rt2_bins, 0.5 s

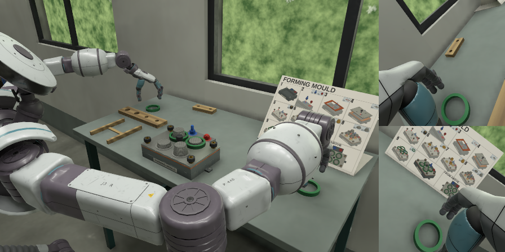R 840 -591 935, 0 0 -100, 99 12 0, 92, tips 21 2 153, 34 113 154, 10 114 155. L 837 404 935, 1 -1 -100, -93 38 -1, 91, tips 21 -2 153, 34 -114 155, 9 -114 155. Base. Camera 37 -964 1511, 56 70 -44, 78 -63 -3

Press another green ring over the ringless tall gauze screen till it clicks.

0 134 136 103 128 128 128 59 128 128 128 128 128 128 128 128 128 128 128 128 128 128 128 58 128 128 128 128 128 128 128 128 128 128 128 128
